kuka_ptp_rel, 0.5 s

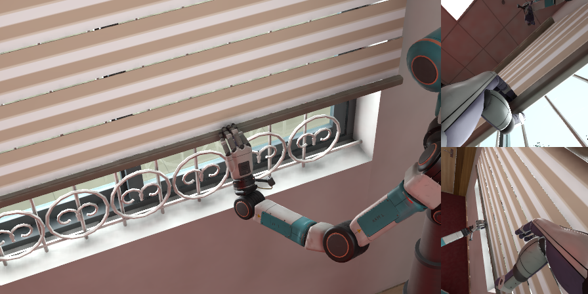R joints 163 27 -90 83 121 -110 61, 274 -64 1773, 0 0 -100, 100 0 0, 93, tips 15 -10 122, 21 103 119, 4 105 123, -13 105 119, -28 101 98. L joints 32 13 -29 61 10 65 29, 616 65 1303, 67 -66 34, 25 -24 -94, 25, tips 15 -22 122, 18 -62 122, 4 -62 121, -12 -62 120, -28 -63 108. Torso joints 661. Camera -16 1548 2674, 31 -68 -66, -92 -38 -4

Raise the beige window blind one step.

R: PTP_REL {A1 0.05, A2 0.15, A3 0.03, A4 0.15, A5 0.04, A6 -0.01, A7 0.05}
L: PTP_REL {A1 0.48, A2 2.80, A3 1.91, A4 14.21, A5 1.47, A6 -13.59, A7 0.43}
L: GRIP(10.5)
L: SET_thumb({thumb_x -1.9, thumb_y 8.4, thumb_z 5.3})
L: SET_index({index_x 0.5, index_y -9.0, index_z 4.4})
L: SET_middle({middle_x -0.7, middle_y -5.3, middle_z 2.7})
L: SET_ring({ring_x -0.6, ring_y -2.5, ring_z 1.2})
L: SET_little({little_x -1.2, little_y 0.0, little_z 0.0})
